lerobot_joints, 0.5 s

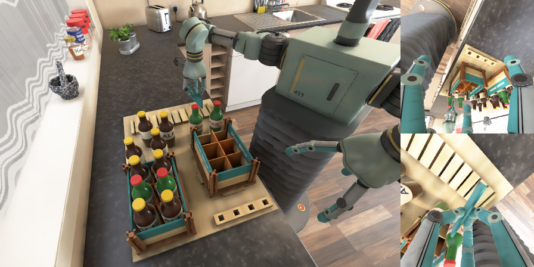R joints 91 79 -70 133 -125 132 19, 317 -369 150, 1 -1 -100, -98 20 -1, 0, tips 0 -12 145, 6 4 144, -4 4 145. L joints 98 49 -67 117 -105 115 69, 410 163 242, 3 -33 -94, 83 53 -17, 142, tips 0 82 147, 71 -41 147, -71 -40 147. Torso joints 375. Base. Camera 743 155 607, -45 -53 -72, -75 66 -2
{"right_j1.pos": 90.6, "right_j2.pos": 79.1, "right_j3.pos": -70.4, "right_j4.pos": 133.0, "right_j5.pos": -125.3, "right_j6.pos": 132.3, "right_j7.pos": 18.7, "right_grip.pos": 0, "right_thumb_x.pos": 0.0, "right_thumb_y.pos": -11.7, "right_thumb_z.pos": 145.1, "right_index_x.pos": 5.9, "right_index_y.pos": 4.2, "right_index_z.pos": 144.1, "right_middle_x.pos": -4.0, "right_middle_y.pos": 4.1, "right_middle_z.pos": 145.1, "left_j1.pos": 98.2, "left_j2.pos": 49.2, "left_j3.pos": -67.1, "left_j4.pos": 116.5, "left_j5.pos": -104.9, "left_j6.pos": 115.0, "left_j7.pos": 69.5, "left_grip.pos": 100, "left_thumb_x.pos": 0.0, "left_thumb_y.pos": 82.4, "left_thumb_z.pos": 146.9, "left_index_x.pos": 70.7, "left_index_y.pos": -40.7, "left_index_z.pos": 146.6, "left_middle_x.pos": -70.6, "left_middle_y.pos": -40.5, "left_middle_z.pos": 146.9, "t1.pos": 375.4, "forward.pos": 0.0, "left.pos": 0.0, "turn_left.pos": 0.0}

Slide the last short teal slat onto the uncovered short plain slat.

{"right_j1.pos": 107.6, "right_j2.pos": 66.0, "right_j3.pos": -74.1, "right_j4.pos": 128.1, "right_j5.pos": -122.5, "right_j6.pos": 143.8, "right_j7.pos": -2.3, "right_grip.pos": 21, "right_thumb_x.pos": 0.0, "right_thumb_y.pos": 14.3, "right_thumb_z.pos": 127.5, "right_index_x.pos": -22.6, "right_index_y.pos": -13.0, "right_index_z.pos": 117.0, "right_middle_x.pos": 25.7, "right_middle_y.pos": -14.9, "right_middle_z.pos": 115.8, "left_j1.pos": 98.2, "left_j2.pos": 49.2, "left_j3.pos": -67.0, "left_j4.pos": 116.6, "left_j5.pos": -104.9, "left_j6.pos": 115.0, "left_j7.pos": 69.5, "left_grip.pos": 100, "left_thumb_x.pos": 0.0, "left_thumb_y.pos": 82.3, "left_thumb_z.pos": 146.9, "left_index_x.pos": 71.4, "left_index_y.pos": -40.8, "left_index_z.pos": 146.9, "left_middle_x.pos": -71.0, "left_middle_y.pos": -40.6, "left_middle_z.pos": 146.7, "t1.pos": 375.4, "forward.pos": 0.0, "left.pos": 0.2, "turn_left.pos": 0.0}
